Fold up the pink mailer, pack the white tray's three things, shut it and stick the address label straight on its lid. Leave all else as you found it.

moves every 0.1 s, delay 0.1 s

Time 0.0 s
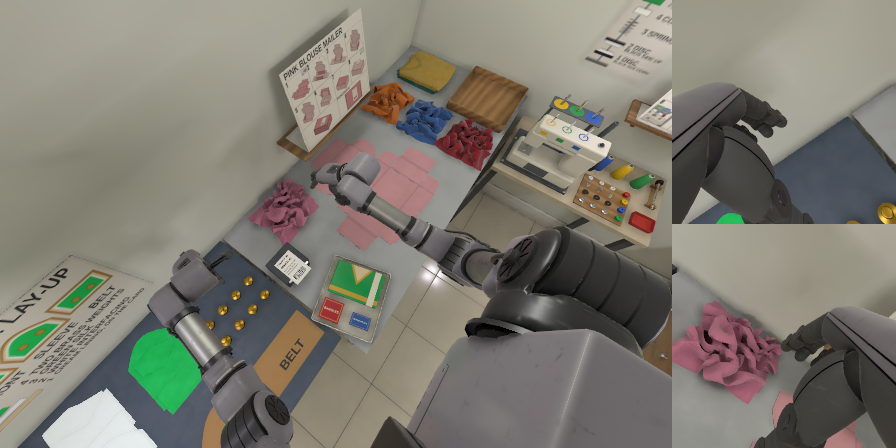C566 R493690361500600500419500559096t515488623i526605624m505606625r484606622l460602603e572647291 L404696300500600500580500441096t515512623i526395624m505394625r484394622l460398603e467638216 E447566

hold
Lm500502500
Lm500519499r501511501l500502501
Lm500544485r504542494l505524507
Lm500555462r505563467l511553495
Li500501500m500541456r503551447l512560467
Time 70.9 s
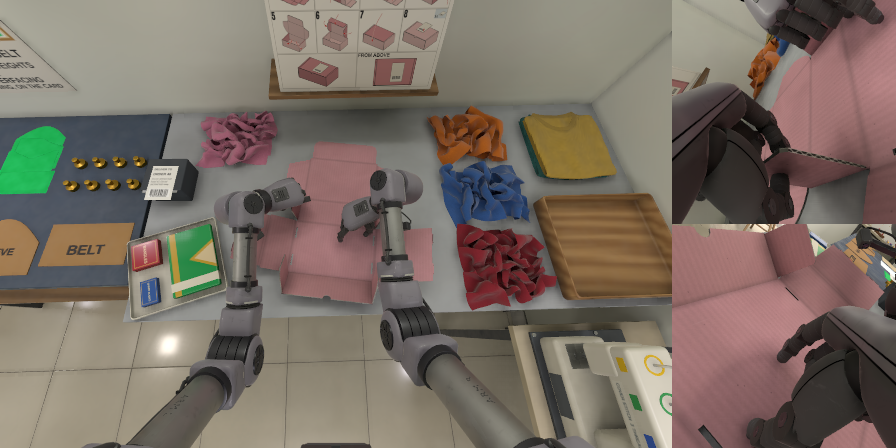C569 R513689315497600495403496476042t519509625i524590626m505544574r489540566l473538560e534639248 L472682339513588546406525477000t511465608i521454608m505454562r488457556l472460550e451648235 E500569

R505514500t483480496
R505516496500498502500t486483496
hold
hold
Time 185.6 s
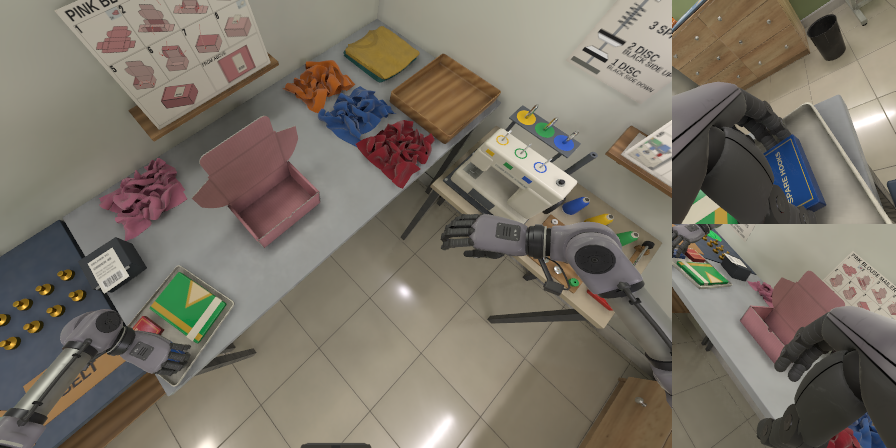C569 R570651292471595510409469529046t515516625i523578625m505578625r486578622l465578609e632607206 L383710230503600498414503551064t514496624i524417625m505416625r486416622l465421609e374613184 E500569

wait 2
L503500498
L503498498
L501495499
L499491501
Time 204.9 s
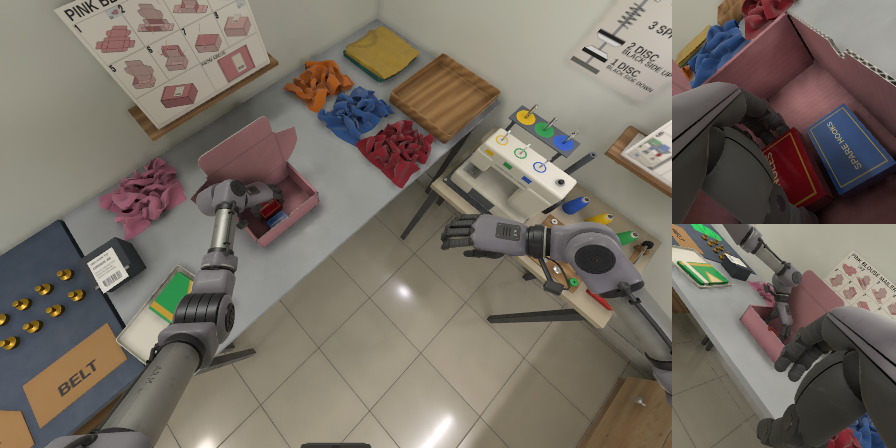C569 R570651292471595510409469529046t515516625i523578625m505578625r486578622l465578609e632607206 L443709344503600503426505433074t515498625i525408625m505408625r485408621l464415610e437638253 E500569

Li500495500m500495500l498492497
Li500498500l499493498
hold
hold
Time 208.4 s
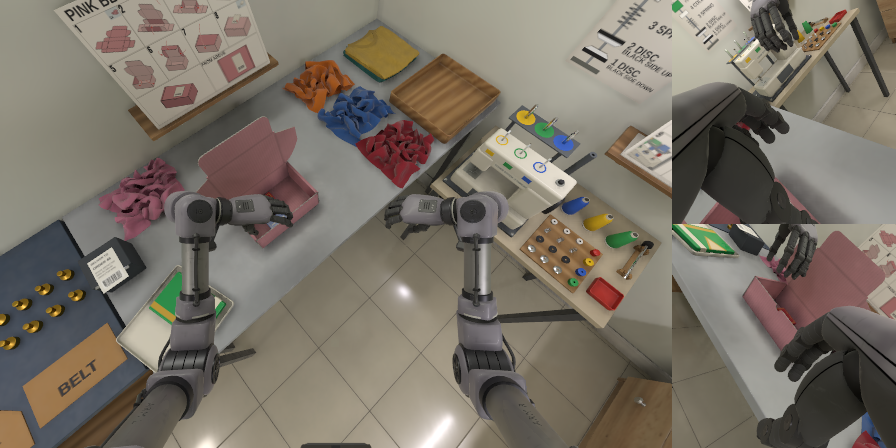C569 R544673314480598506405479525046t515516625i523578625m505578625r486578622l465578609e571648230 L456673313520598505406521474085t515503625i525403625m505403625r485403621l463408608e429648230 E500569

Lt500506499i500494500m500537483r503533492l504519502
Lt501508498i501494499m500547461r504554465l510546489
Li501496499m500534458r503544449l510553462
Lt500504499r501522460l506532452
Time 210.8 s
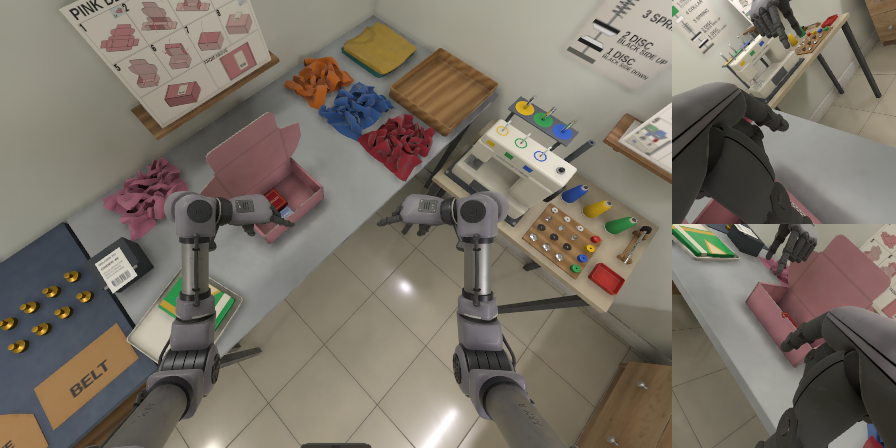C569 R544673314480598506405479525071t515488623i526605624m505543574r489540566l473537560e571648230 L456673313520598505406521474069t515512623i525399626m505456575r489460566l473463560e429648230 E500569

B478541480
B475545478
B473549476
B471554474
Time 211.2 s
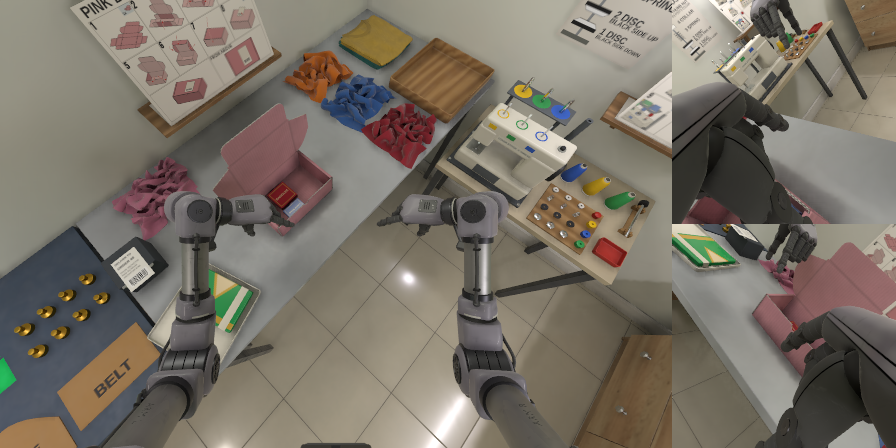C569 R544673314480598506405479525071t515488623i526605624m505543574r489540566l473537560e571648230 L456673314520598505406521474069t515512623i525399626m505456575r489460566l473463560e429648230 E500569

B470557473
B468559472
B467562470
B466564469
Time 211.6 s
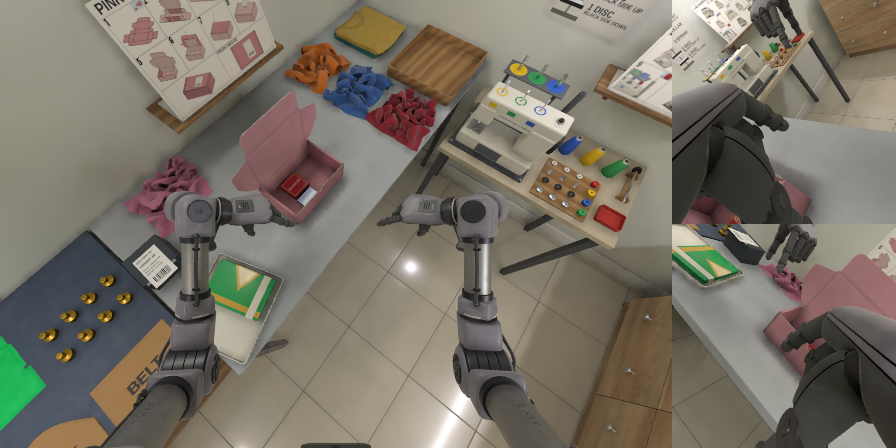C569 R544673314480598506405479525071t515488623i526605624m505543574r489540566l473537560e571648230 L456673313520598505406521474070t515512623i525399626m505456575r489460566l473463560e429648230 E500569

B465566469
B465566469
B465566468
B465566468
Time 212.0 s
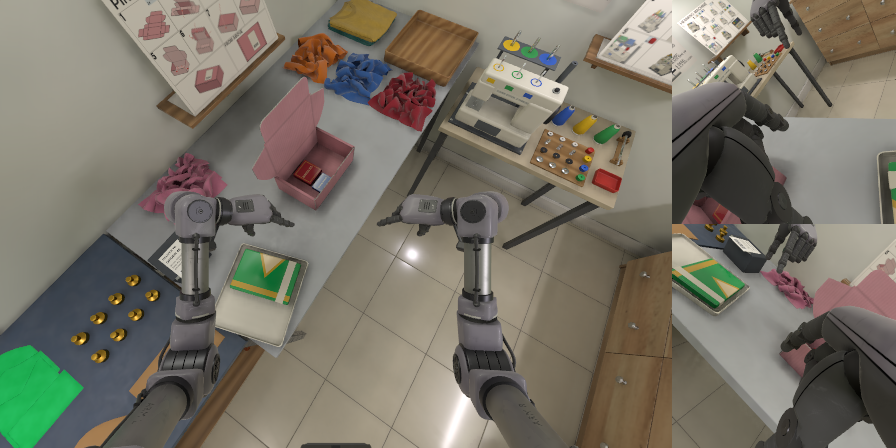C569 R544673314480598506405479525071t515488623i526605624m505543574r489540566l473537560e571648230 L456673313520598505406521474070t515512623i525399626m505456575r489460566l473463560e429648230 E500569

B465564469
B466563470
B467562470
B468562470
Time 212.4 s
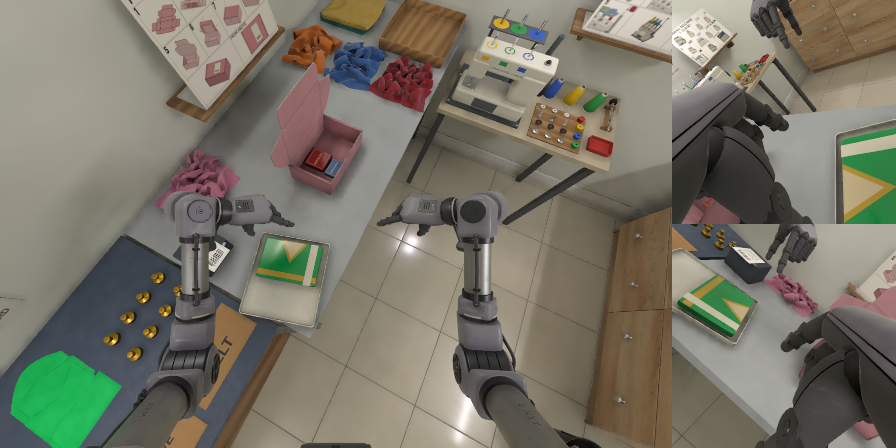C569 R544673314480598506405479525071t515488623i526605624m505543574r489540566l473537560e571648230 L456673313520598505406521474070t515512623i525399626m505456575r489460566l473463560e429648230 E500569

B469558472
B471554474
R502500501 B472551475
B474547478
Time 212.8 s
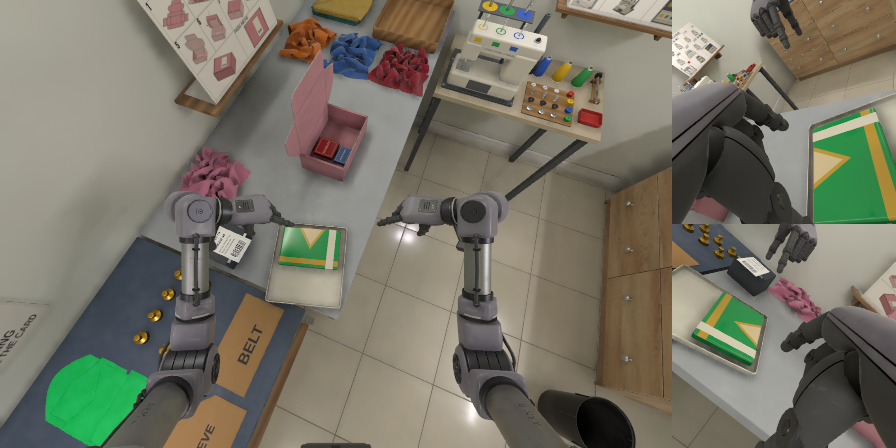C569 R544673313480598506405479525071t515488623i526605624m505543574r489540566l473537560e571648230 L456673313520598505406520474070t515513623i525399626m505456575r489460566l473463560e429648230 E500569

B476544479
B479538481
B482534483
B484529486
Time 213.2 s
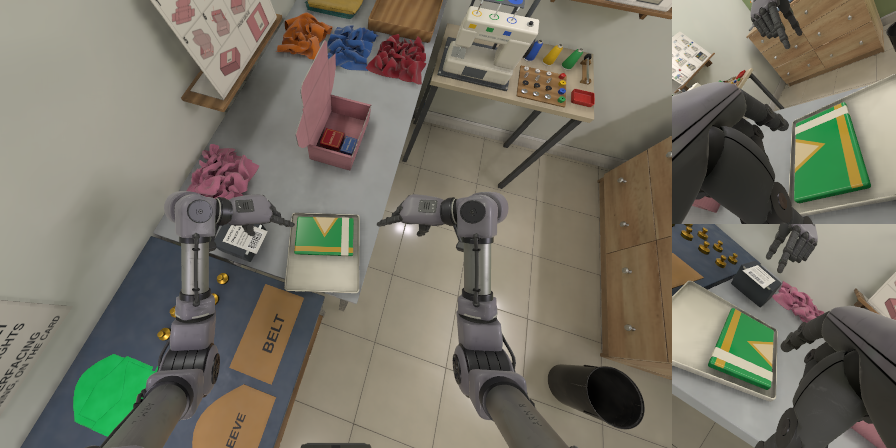C569 R544673313480598506405479525071t515488623i526605624m505543574r489540566l473537560e571648230 L456673313520598505406521474070t515513623i525399626m505456575r489460566l473463560e429648230 E500569

B487524489
B489518491
B493512494
B496507497
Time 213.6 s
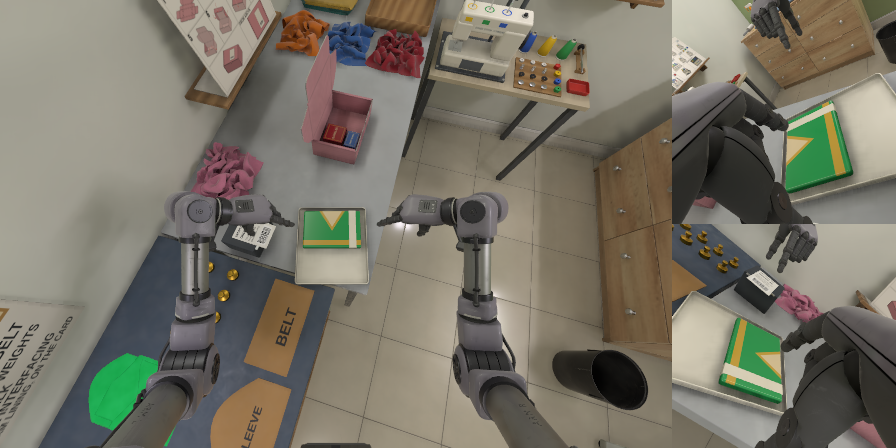C569 R544673313480598506405479525071t515488623i526605624m505543574r489540566l473537560e571648230 L456673313520598505406521474070t515513623i525399626m505456575r489460566l473463560e429648230 E500569

hold
hold
hold
hold
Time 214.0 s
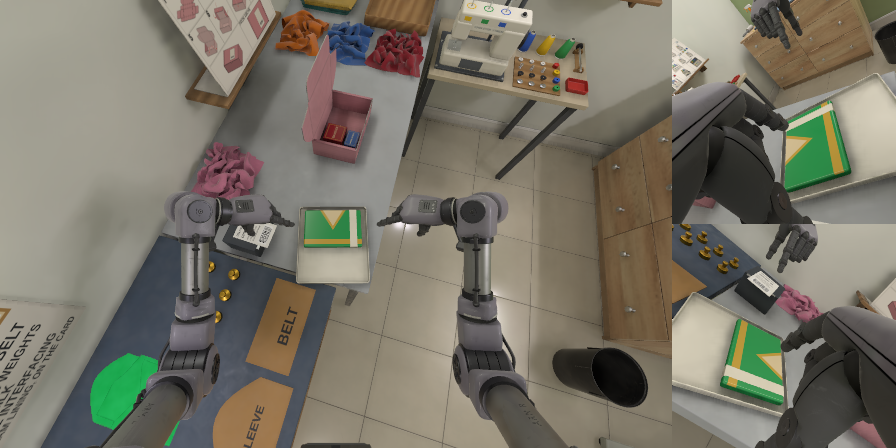C569 R544673314480598506405479525071t515488623i526605624m505543574r489540566l473537560e571648230 L456673313520598505406521474070t515513623i525399626m505456575r489460566l473463560e429648230 E500569

hold
R481505509500498500500t499507501i499494501 L515505507500508501500t500493502i500499500
R461510519500497499500t499507502i499494502 L532511514500516501500t500491502i500503500
R452511525500496499500t500514503i499487503m500500499r500500499l500501499 L539511519500519501500t500492501
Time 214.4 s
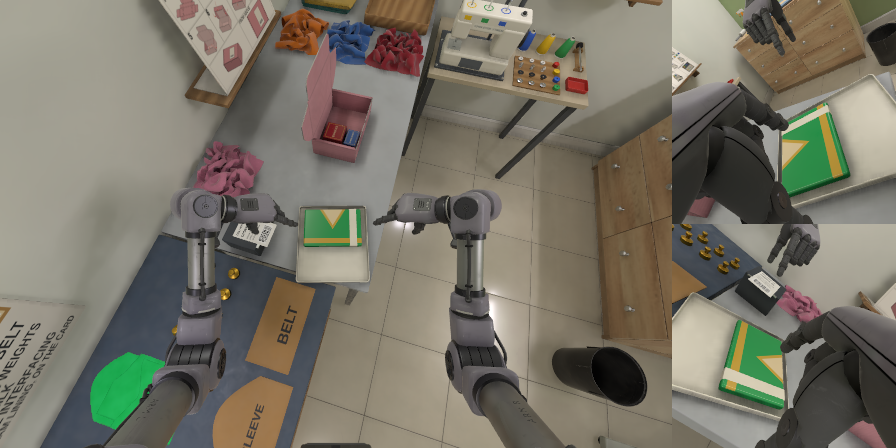C569 R536675317480598505405480523064t515493624i525600625m505543574r489540566l473537560e561648234 L462676316520598503403520485064t515507624i525399626m505456575r489460566l473463560e437647236 E500569

R453512524500496498500t500503500i500497500m500501500r500501500 L537511518500519501500i500504500
R457514520500496498500t500504501i500496501m500500499r500500499 L535513515500520501500t500498500m500500499l500500499
R462514517500496499500t500512501i499489501m500500498r500500498l500500498 L530514513500518502500t500490501i499510501m500500497r500500498l500500498
R473516512t500498499i500501499m500499500r500500501l500500501 L522516508500511501500t500499500i500499500m500500499r500501500l500499500
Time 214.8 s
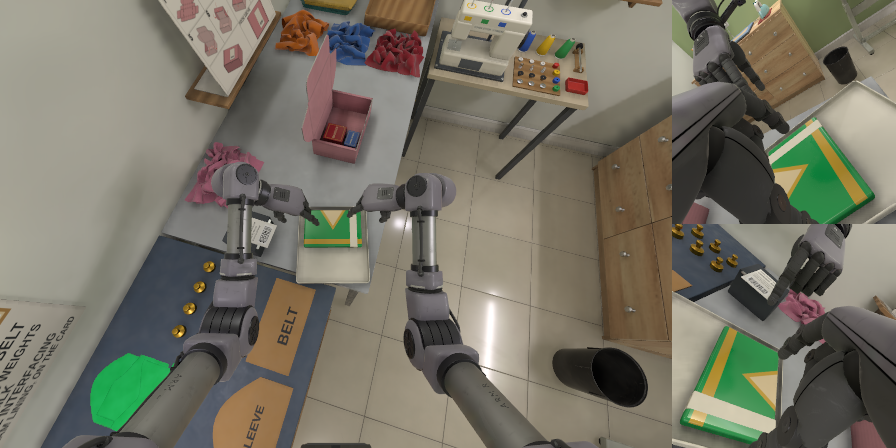C569 R518681326482598503403482517052t515501626i525592627m505544573r489540565l473538559e544643244 L476681323518598497403518513055t515501625i525405626m505456574r489460566l473463559e451640251 E500569

R484519507m500500501r500500501l500500501 L514520504t500502500i500499500m500500501r500500501
R492523501 L506523501r500500501l500500501
R496522500 L503521500
R499513500t500499500 L501512500
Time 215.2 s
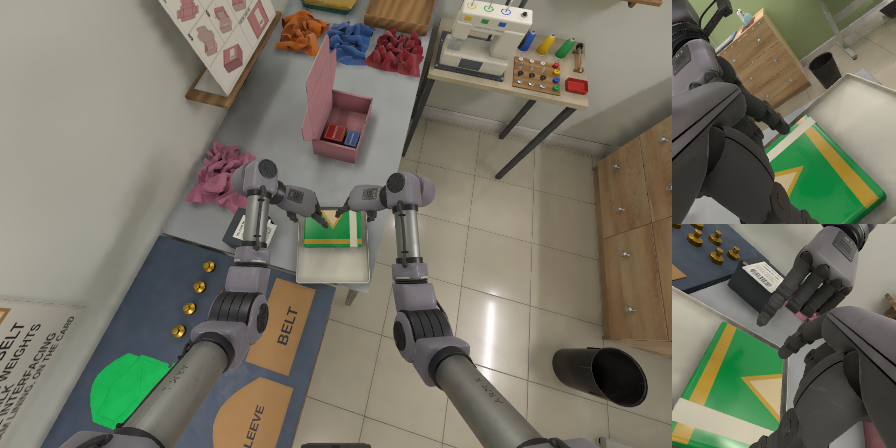C569 R513690328482598503403482516058t515497624i525596625m505544574r489540566l473538560e541642246 L480690324518598496403519516058t515503625i525404626m505456574r489460566l473462560e453637254 E500569

L500505500
hold
R500500500
R499503500 L500503500
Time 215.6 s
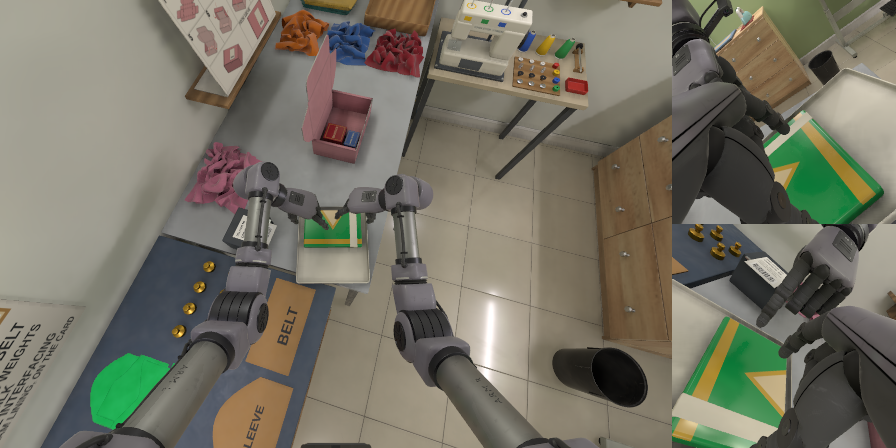C569 R513691328482598504403482517058t515496624i525596625m505544574r489540566l473538560e541642246 L481691324518598497403518516058t515503625i525404626m505456574r489460566l473463560e453638254 E500569

R497518500 L503518500
R495533500 L505533500
R496533499 L505532499
R498523500 L503523500
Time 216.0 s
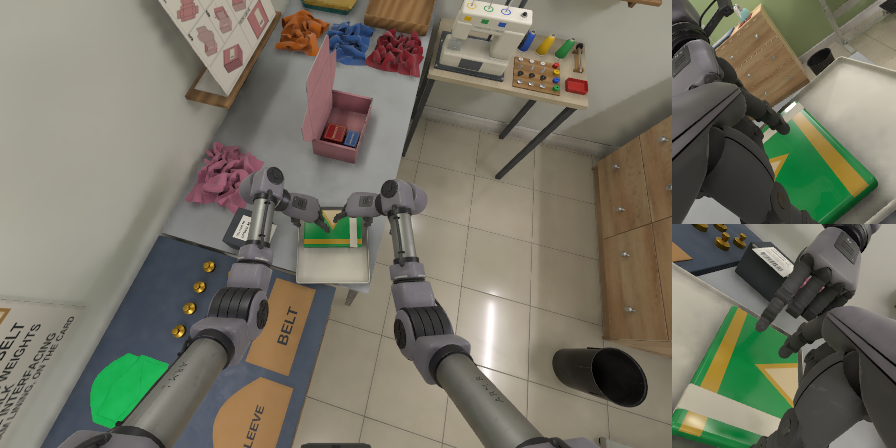C569 R512702328482598503403482517058t515496624i525596625m505544574r489540566l473538560e542641248 L482702323518598496403519516058t515503625i525404626m505456574r489460566l473463560e454636257 E500569

R498513500 L502513500
R497508500 L503508500
R497505500 L503505500
R499505500 L501504500
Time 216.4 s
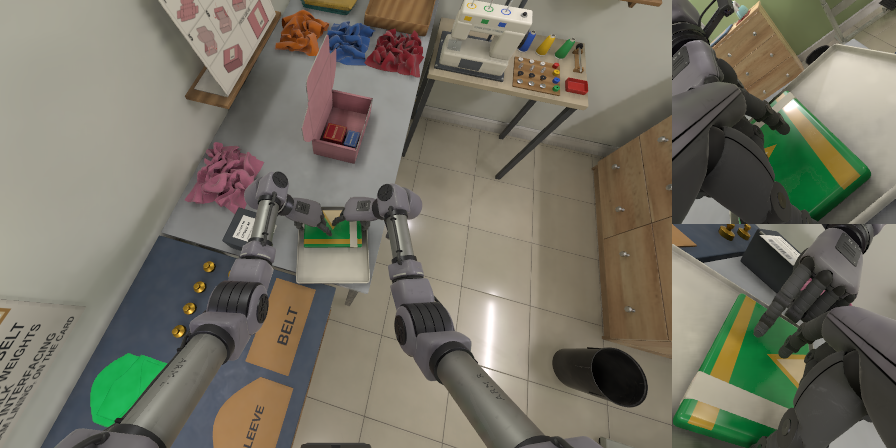C569 R511706328482598503403482517059t515496624i525596625m505544574r489540566l473538560e542640249 L483706323518598497403518516058t515503625i525404626m505456574r489460566l473463560e454634259 E500569

R500505500 L500504501
R500504500 L500505500
R498502500 L501503500
R497501500 L502501500
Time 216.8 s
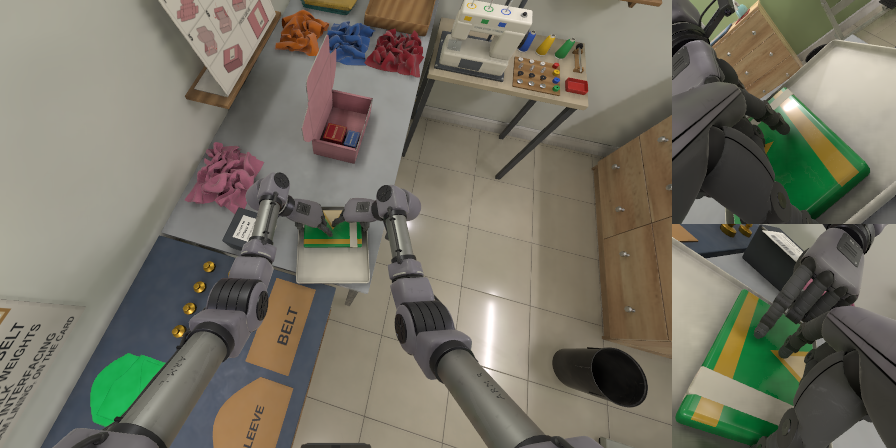C569 R510708328482598504403482517059t515496624i525596625m505544574r489540566l473538560e542640250 L483708324518598497403518516058t515503625i525404626m505456574r489460566l473463560e454633259 E500569

R496500500 L503500499
R497500500t501502501 L504500499
Rt501504501
R499500500 Lt500497500
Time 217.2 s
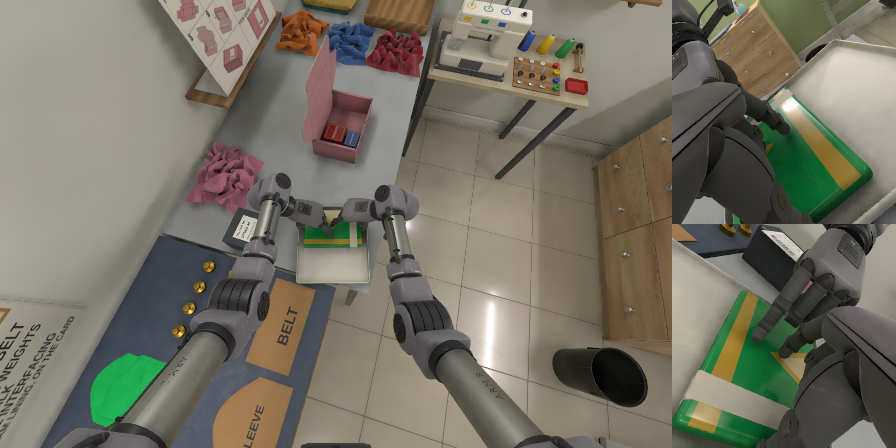C569 R510708328482598504403482517062t515493624i525596625m505544574r489540566l473538560e541640250 L484708324518598497403518516061t515506624i525404626m505456574r489460566l473463560e454633259 E500569

Rt501506501 L501500500t500496500
R499500499500500500500t501507501 Lt500495500
Lt500494501
Rt501507501
Rt501508502 L501499500t499493501
R499496500 L501495500
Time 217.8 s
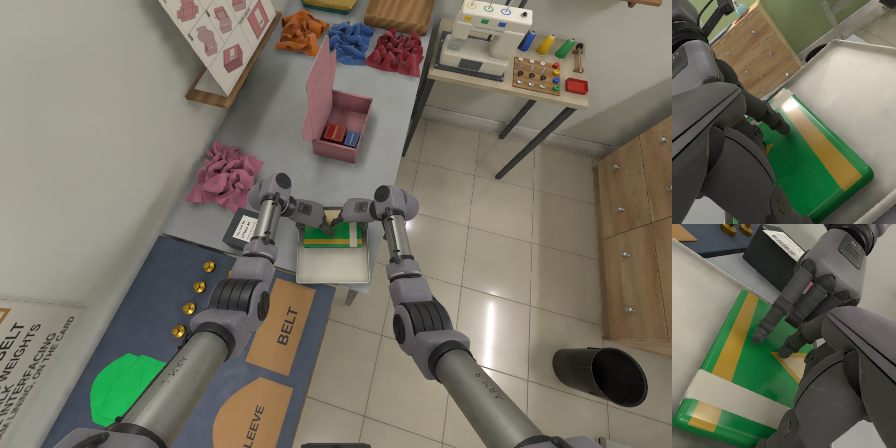C569 R510708328482598504403482517060t515494624i525596625m505544574r489540566l473538560e541640249 L484708324518598497403518516061t515507623i525404626m505456574r489460566l473463560e454633259 E500569

R499491500t501508502 L501491500t499492501
R498485500t502509501 L501485500t500492502
R498479500 L502480500t500491502
R498478500 L502478500
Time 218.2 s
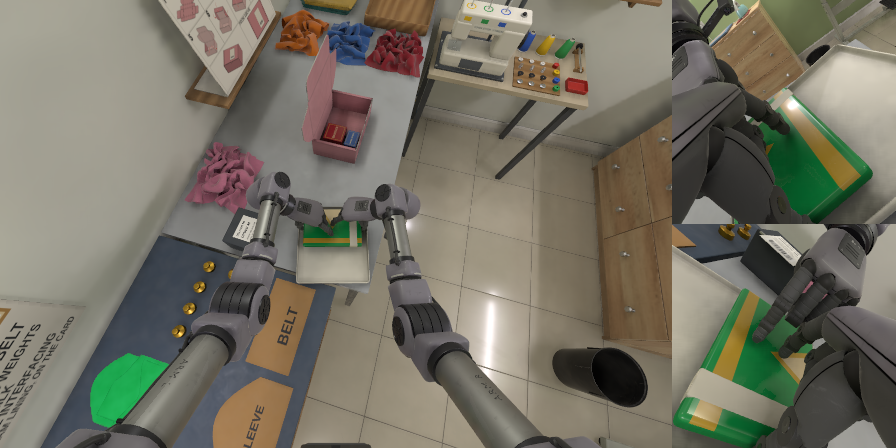C569 R510703328483598504403482517059t515495624i525596625m505544574r489540566l473538560e540641248 L484703324518598497403518516061t515506624i525404626m505456574r489460566l473463560e455636256 E500569

R499477499t501509501 L502477499t500490502
R498474494 L502474494t500489501
R498471488t501510502 L501472488
R498470483498499503500 L501470484
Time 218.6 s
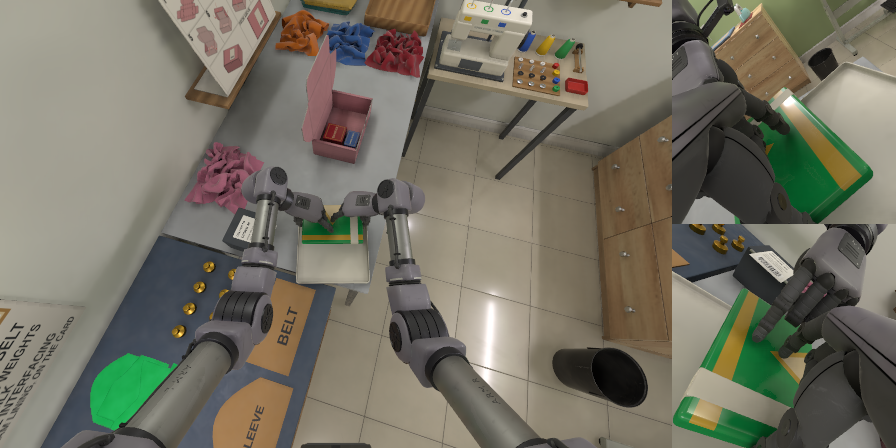C569 R510693326483598504403482517060t515495624i525596625m505544574r489540566l473538560e538643243 L484693322518598497403518516060t515505624i525404626m505456574r489460566l473463560e456639251 E500569

R499469484497498505500 L502471484t499489502
R500469485497498506500t502511502 L503470485
R500471486498499506500t502512501 L503472486
R499481490498499504500 L502482490t499488501
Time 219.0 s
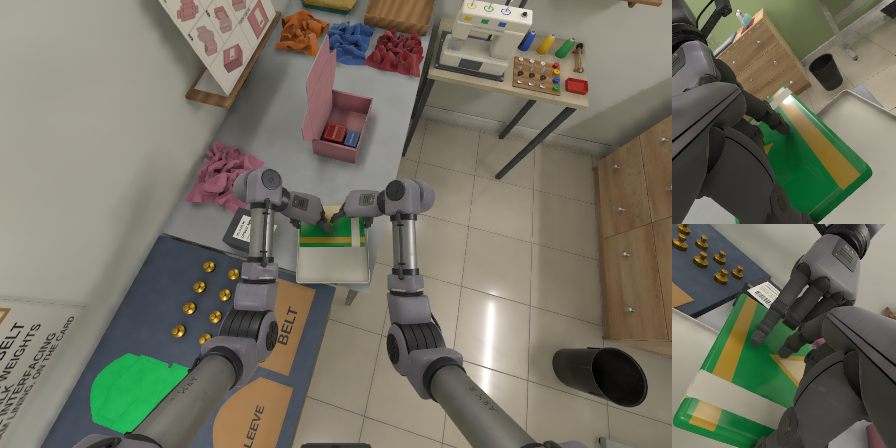C569 R510680320477597501404477515060t515494624i525596625m505544574r489540566l473538560e538645239 L484680315518598498403518516060t515505624i525404626m505456574r489460566l473463560e459643244 E500569

Rt502513501
Rt502513502
R498499500 Lt500487502
hold
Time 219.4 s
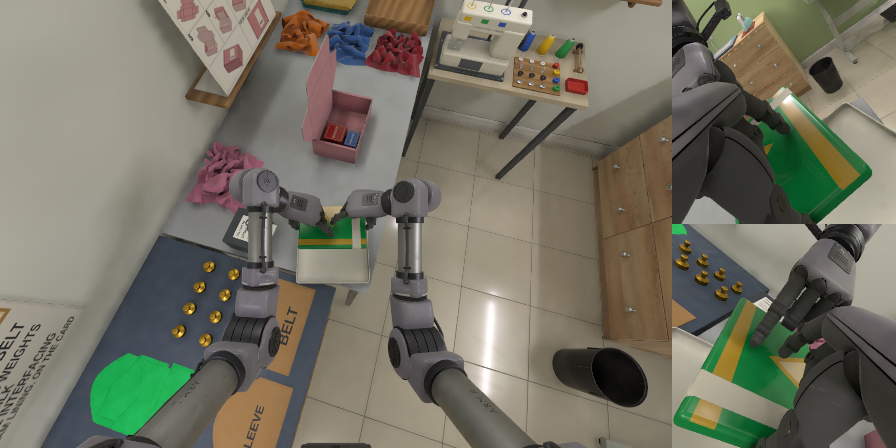C569 R510677318475597500404475515060t515495624i525596625m505544574r489540566l473538560e539645239 L484677314518598497403518516060t515505624i525404626m505456574r489460566l473463560e459643244 E500569

Rt502514502
Lt500486502 B501498501
B501497502
Rt502515502 B501496503
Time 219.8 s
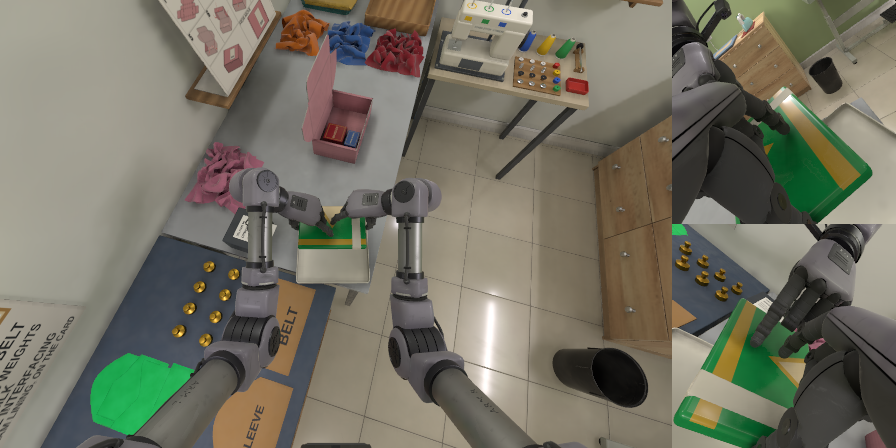C569 R510676318475597499404475515060t515495624i525596625m505544574r489540566l473538560e539645239 L484677314518598497403518516059t515505624i525404626m505456574r489460566l473463560e459643244 E500569

Lt499486501 B502495504
B502494505
Lt499485501 B502493506
B503492506
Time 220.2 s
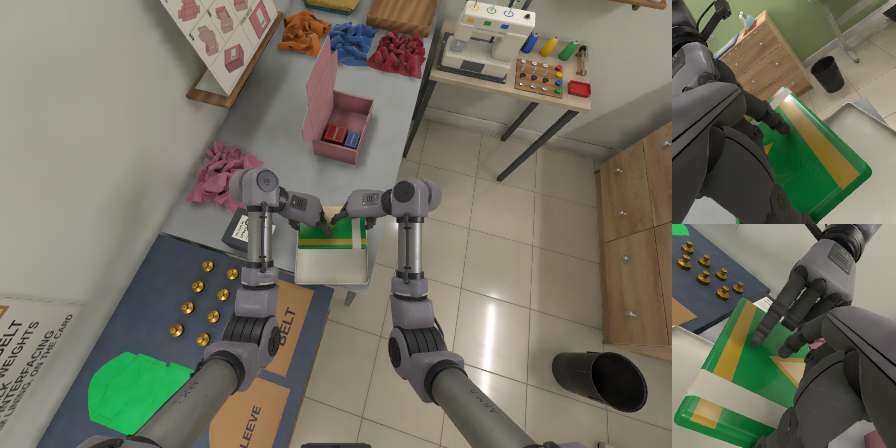C569 R510676318475597499404476515059t515495624i525596625m505544574r489540566l473538560e539645239 L484677314518598497403518516059t515504624i525404626m505456574r489460566l473463560e459643244 E500569

Rt502516501 B503491507
B503490507
L502499500 B503490508
Lt499485501 B504490508
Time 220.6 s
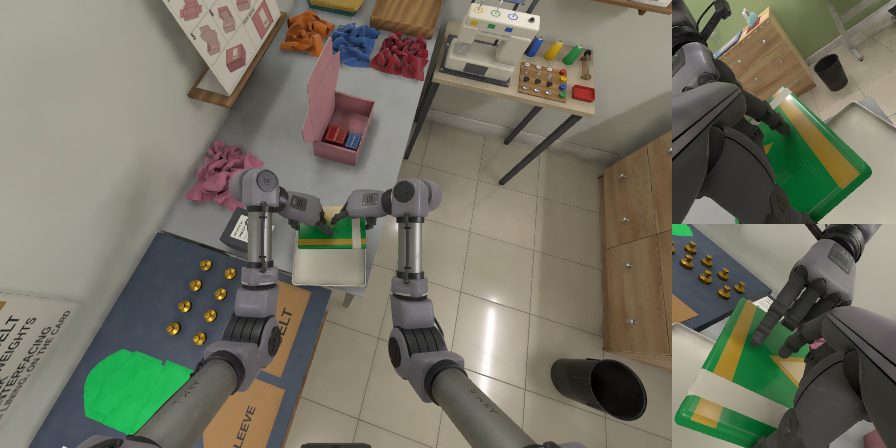C569 R510676318475597499404476515058t515496624i525596625m505544574r489540566l473538560e539645239 L484677314518598497403518516059t515504624i525404626m505456574r489460566l473463560e459643244 E500569

B504490508
Lt499484501 B504490508
Rt502515502 Lt500484502 B503491507
B503491507
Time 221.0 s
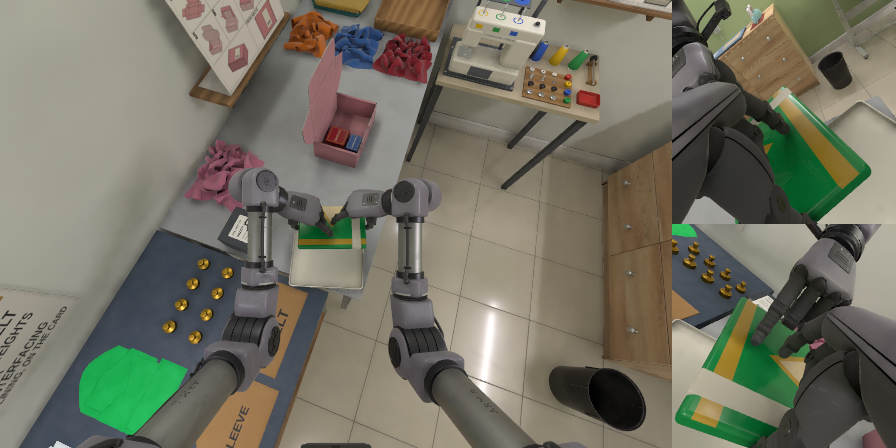C569 R510676318475597499404476515058t515496624i525596625m505544574r489540566l473538560e539645239 L484677314518598497403518516059t515504624i525404626m505456574r489460566l473463560e459643244 E500569

Rt502516502 B502492506
B502492506
B502493505
Rt503516502 B502495504
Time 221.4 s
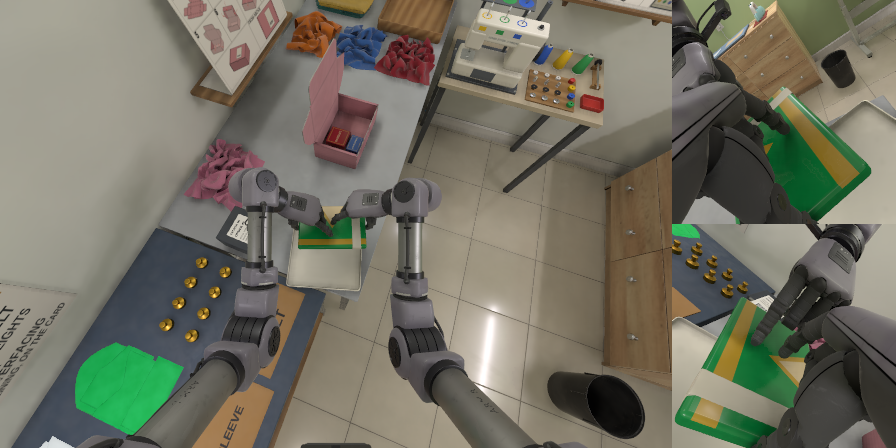C569 R510677318475597499404476515059t515496624i525596625m505544574r489540566l473538560e539645239 L484677314518598497403518516058t515504624i525404626m505456574r489460566l473463560e459643244 E500569

B502496503
L502500500 B501497502
Rt503517502
Lt499484501 B500499501
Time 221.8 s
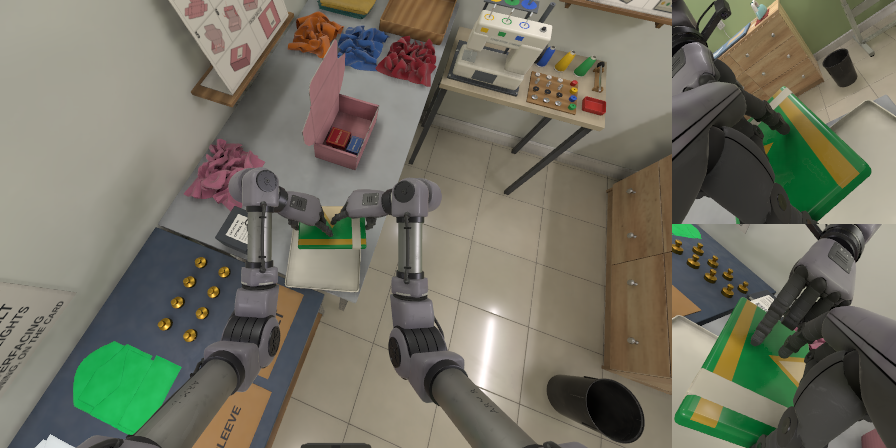C569 R510676318475597499404476515059t515496624i525596625m505544574r489540566l473538560e539645239 L484677314518598497403518516058t515504624i525404626m505456574r489460566l473463560e459643244 E500569

hold
B501498502
Rt502516501 B502496503
B502494505
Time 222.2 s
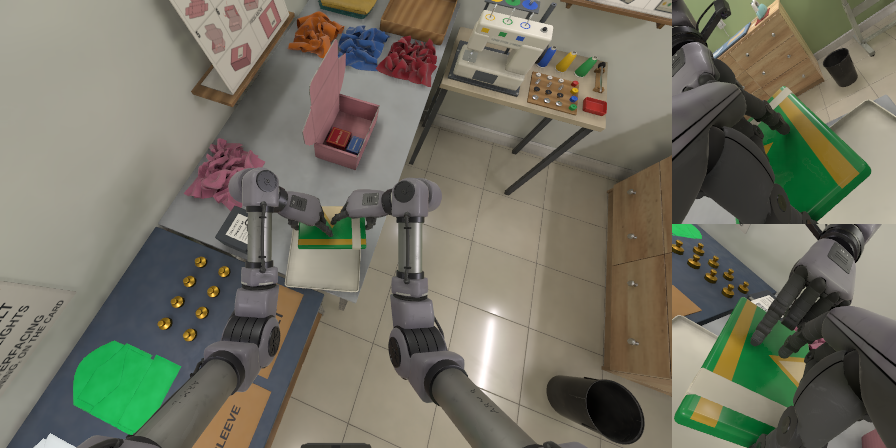C569 R510677318475597499404476515058t515496625i525596625m505544574r489540566l473538560e539645239 L484677314517598497403518516058t515504624i525404626m505456574r489460566l473463560e459643244 E500569

Lt499484502 B502493505
B502492506
B503492506
Lt500489502i500499500 B503491507
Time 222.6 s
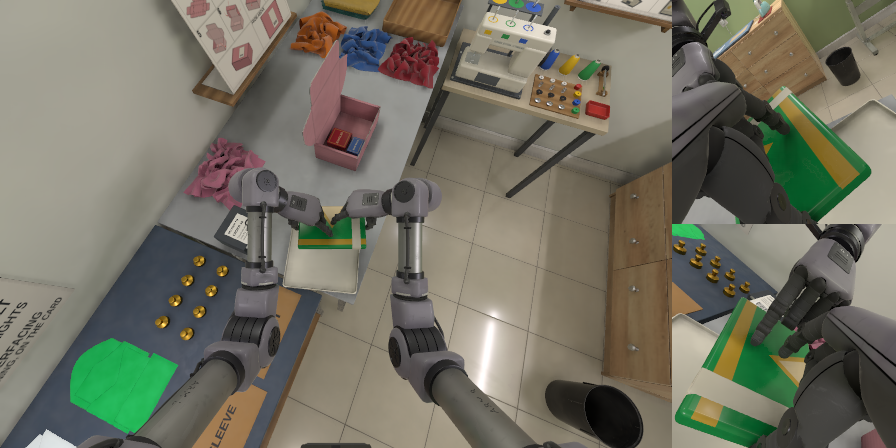C569 R510677318475597499404476515058t515497624i525596625m505544574r489540566l473538560e539645239 L484677314518598497403518516059t515504624i525404626m505456574r489460566l473463560e459643244 E500569

Lt500491501i500504500m500500499r500500499l500500499 B504491507
Lt500487501i499510501m500500497r500500497l500500497 B504490508
Rt502515502 Lt500479501i499516501 B503490508
Rt502514502 Lt500479502m500500497r500500497l500500497 B503490508
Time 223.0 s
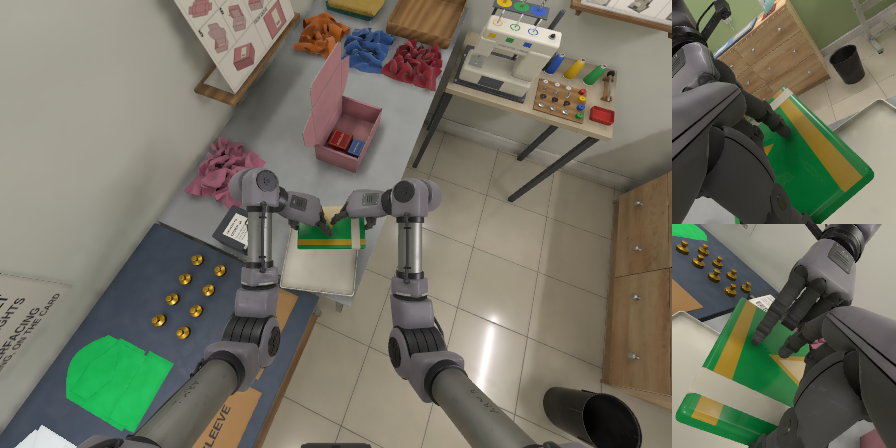C569 R510676318475597499404476515058t515497624i525596625m505544574r489540566l473538560e539645239 L484677314518598497403518516056t515505624i524413627m505456572r489460564l473463557e459643244 E500569

Lt500485502i500503501m500500497r500500497l500500498 B503490507
Lt500490501i501495500m500500497l500500498 B503491507
Lt500493501i501492499m500500497r500500497l500500498 B503492507
Lt499494501i501492499m500500497l500499498 B503493506
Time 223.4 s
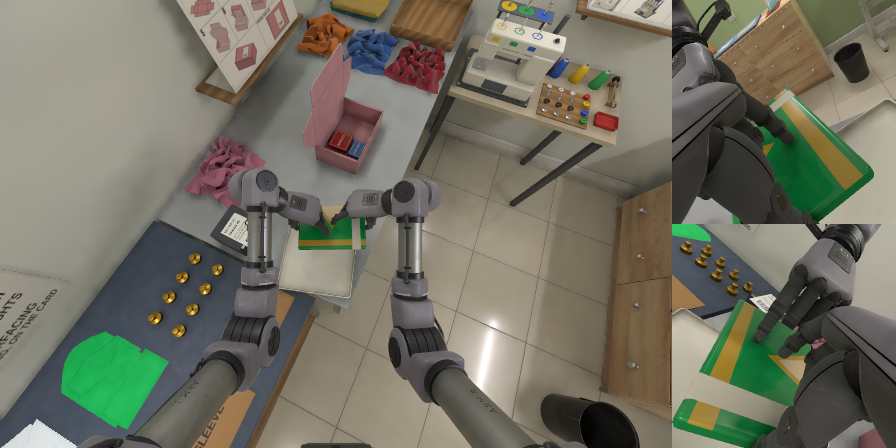C569 R510677318475597499404476515058t515497625i525596625m505544574r489540566l473538560e539645239 L484677314518598497403518516056t516505624i524413627m505456568r489460561l473463555e459643244 E500569

Lt499493501i501494499m500500497r500499498 B502493505
Lt499493501i500495499m500500499r500499500l500499500 B502494504
Rt502513501 Lt499491502i500498500m500500501r500499501 B501496503
Rt501511501 B501497502
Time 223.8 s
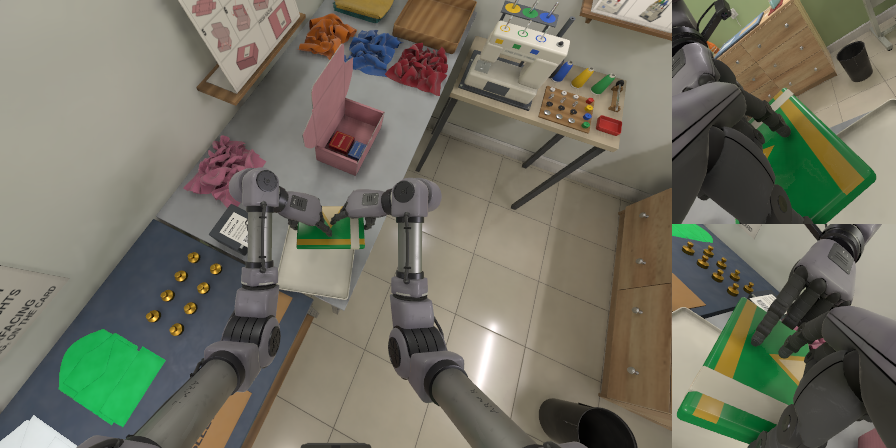C569 R510676318475597499404475515055t515499625i525596625m505544574r489540566l473538560e539645239 L484677314518598497403518516063t515510623i525406626m505456566r488459559l473461554e459643244 E500569

Lt499493502i500498500m500500506r500501506l500501505
Rt501509500 Lt499491501i500498499m500500506
Lt499489502m500500506r500501505l500501505 B500499501
Rt501508500 Lt499487502l500500502 B501497503
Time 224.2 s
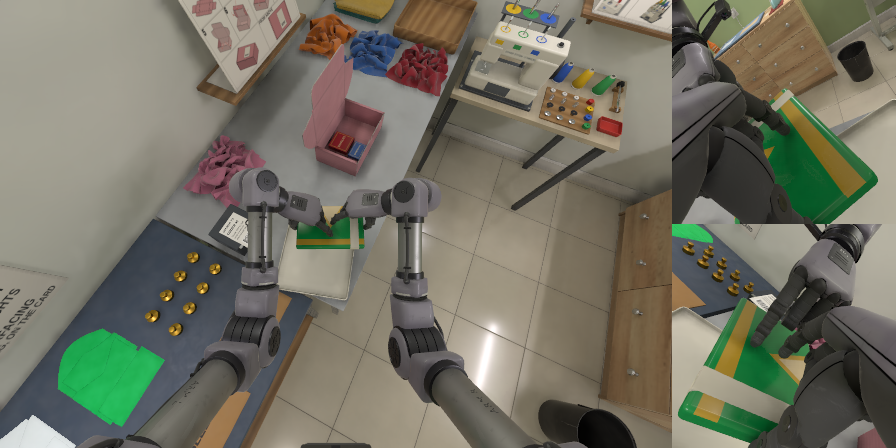C569 R510676318475597499404475515056t515499625i525596625m505544574r489540566l473538560e539645239 L484677314518598497403518516064t515510623i525405626m505456573r489460565l473462559e459643244 E500569

Rt501508501 Lt499487502 B502496504
Rt502508501 Lt500486502 B502494504
Rt502508501 Lt500486502 B502493505
Lt500486502 B503492506
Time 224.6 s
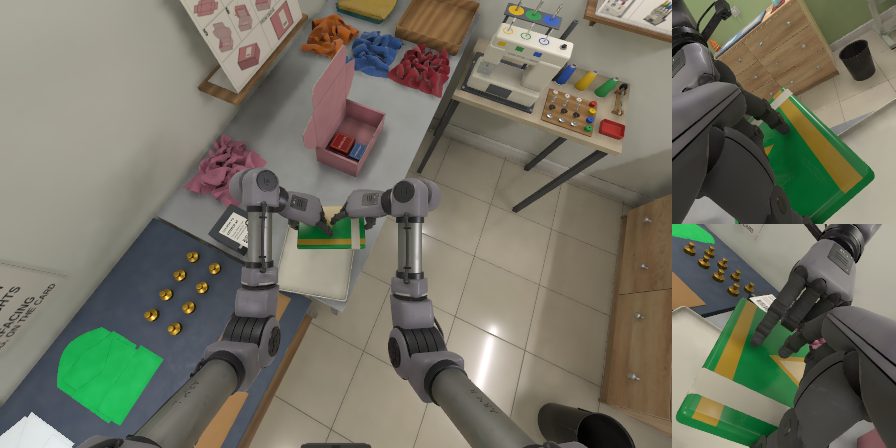C569 R510676318475597499404475515058t515497624i525596625m505544574r489540566l473538560e539645239 L484677314518598497403518516061t515507623i525404626m505456574r489460566l473462560e459643244 E500569

Lt499486502 B503491507
Lt499485502 B503491507
B503491508
Rt501511502 Lt499485502 B504490508
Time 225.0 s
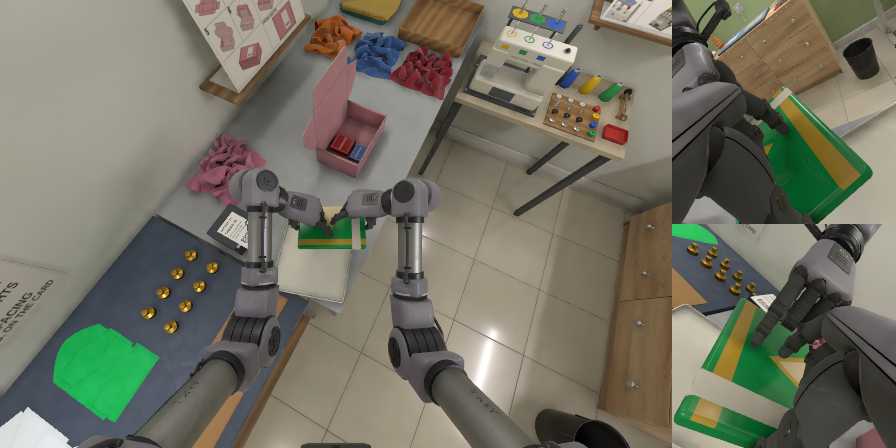C569 R510676318475597499404475515060t515495624i525596625m505544574r489540566l473538560e539645239 L484677314518598497403518516059t515505624i525404626m505456574r489460566l473462560e459643244 E500569

B504490508
Rt502512502 B503490507
Rt502514502 Lt500487501 B503491507
R497500499 B503492507
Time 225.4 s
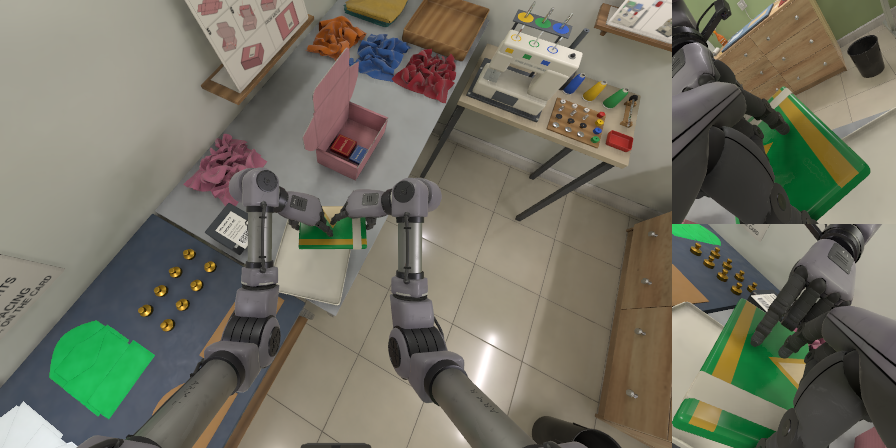C569 R510676318475597499404475515061t515494624i525596625m505544574r489540566l473538560e539645239 L484677314518598497403518516058t515503624i525404626m505456574r489460566l473462560e459643244 E500569

Rt502515502 B503492506
B502493505
Rt502516502 B501495504
B501496503
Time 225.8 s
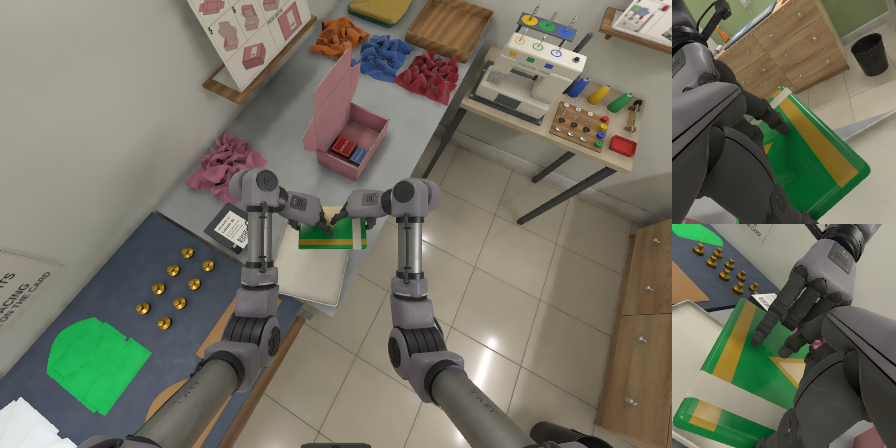C569 R510677318475597499404476515061t515494624i525596625m505544574r489540566l473538560e539645239 L484677314518598497403518516058t515503624i525404626m505456574r489460566l473462560e459643244 E500569

Rt502516502
Rt503517502
B500499501
B501498502
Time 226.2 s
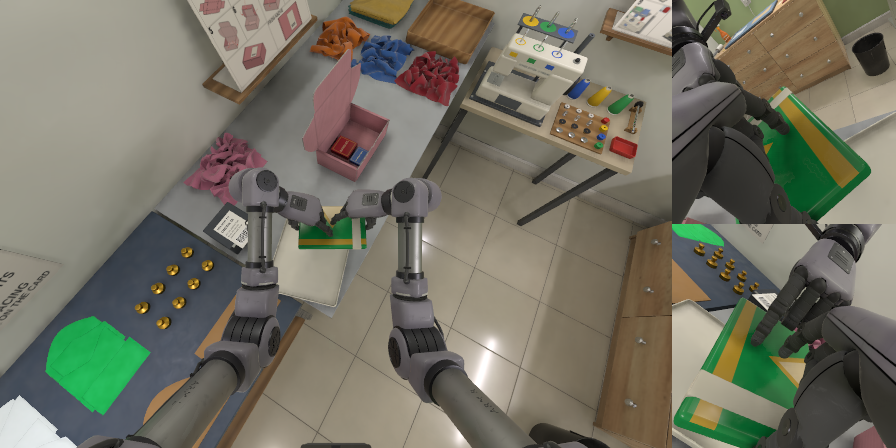C569 R510677318475597499404475515060t515495624i525596625m505544574r489540566l473538560e539645239 L484677314518598497403518516058t515504624i525404626m505456574r489460566l473462560e459643244 E500569

B501497503
Lt499486502 B502495503
B502494504
Rt502517502 B502493505
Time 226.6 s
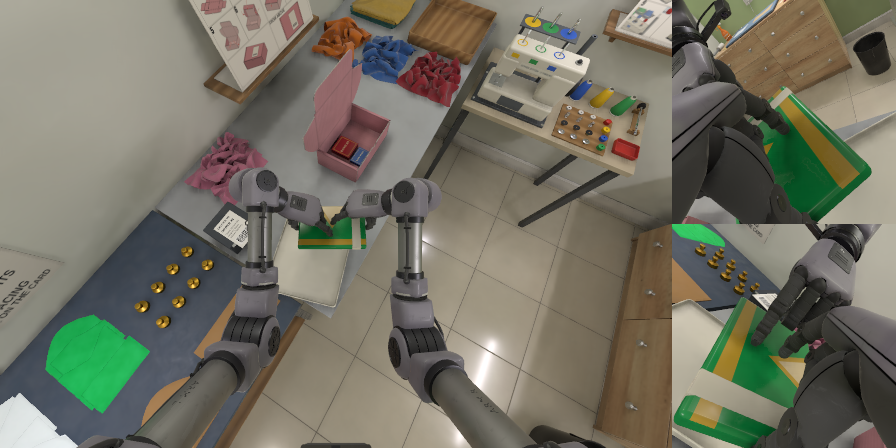C569 R510677318475597499404476515059t515496624i525596625m505544574r489540566l473538560e539645239 L484677314518598497403518516059t515504624i525404626m505456574r489460566l473462560e459643244 E500569

B503492507
B503491507
Lt500484502 B503491507
B503490507
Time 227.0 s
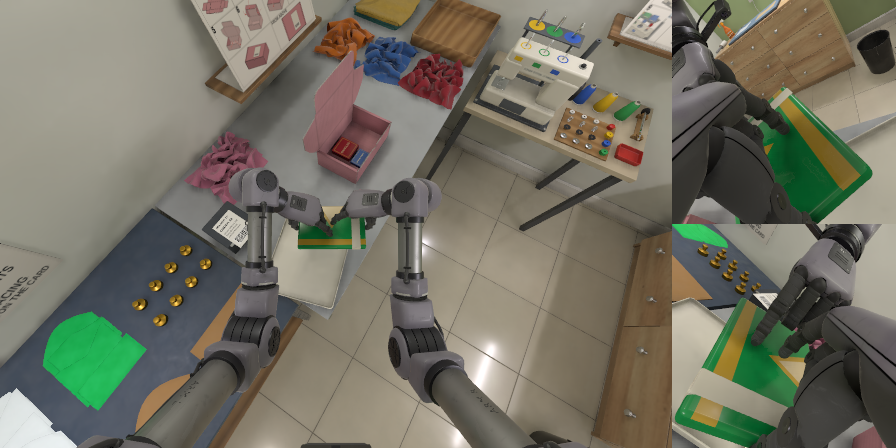C569 R510677318475597499404476515058t515497625i525596625m505544574r489540566l473538560e539645239 L484677314518598497403518516059t515505624i525404626m505456574r489460566l473462560e459643244 E500569

B504490508
Rt502515502 B504490508
Lt499484501 B503491508
Lt499484501 B503491507
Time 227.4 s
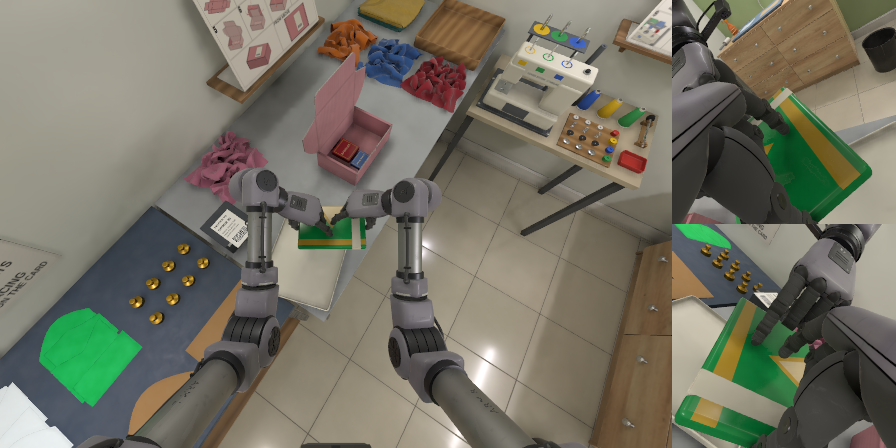C569 R510676318475597499404476515059t515496625i525596625m505544574r489540566l473538560e539645239 L484677314518598497403518516059t515504625i525404626m505456574r489460566l473462560e459643244 E500569

Lt499484501 B503491507
B503491506
B502493506
B502494505
